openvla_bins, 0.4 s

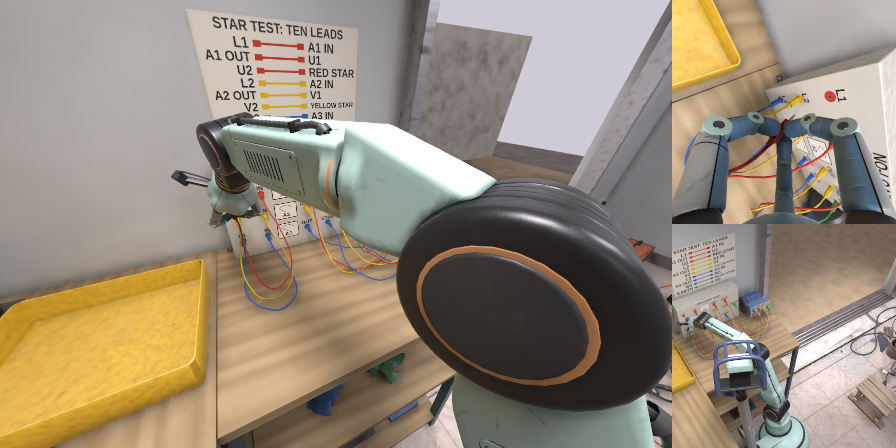R -248 -24 538, -40 37 84, 49 -69 53, 8, tips 0 -13 133, 8 4 132, -12 7 133. Base. Head -24 30. Camera 1307, 0 -86 -51

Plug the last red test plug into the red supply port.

119 111 154 131 165 151 0 128 128 128 128 128 128 128 128 128 128 128 128 128 128
